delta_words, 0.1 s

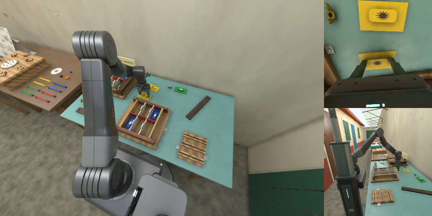R -147 689 595, 0 100 -1, 91 0 -42, 71. Base. Head -68 56. Camera 710, 0 83 56, 100 0 0

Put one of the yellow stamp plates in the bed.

R down 1 tipaway 0 close 40 B500500500 E500500
